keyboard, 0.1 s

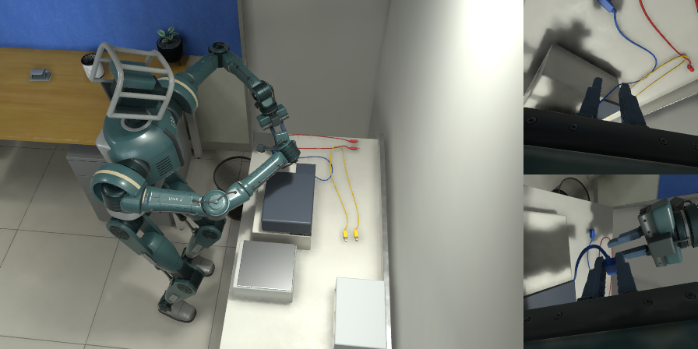R 4 1457 1271, -15 66 74, -17 -75 64, 16. L 14 1525 1367, 33 91 -27, 89 -20 41, 26. Base. Camera 1680, -3 79 61, 100 4 0

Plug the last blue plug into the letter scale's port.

R> x16 L> f6 w2 q4 j1
